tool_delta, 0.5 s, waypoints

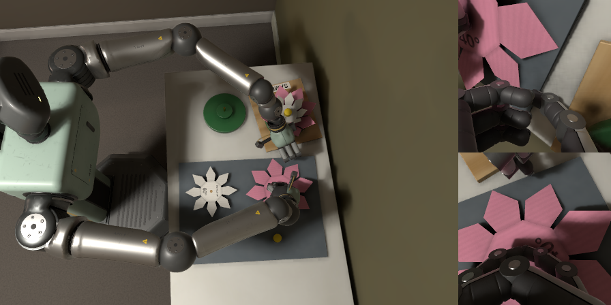R 191 1255 280, 13 85 51, 97 0 -25, 0, tips 0 -20 137, 23 -40 43, 0 -11 142, -23 -40 40. L 215 1260 402, 37 84 -40, -24 50 83, 0, tips 0 0 145, 23 -11 108, 0 -11 108, -23 -11 108. Base. Camera 1291, 0 95 31, 100 0 0

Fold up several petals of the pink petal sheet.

R498500503500500500500t500517496i500528479m500512380r500531479 L508472500501500500500t500501500i500500499m500499501r500500500 B500500500
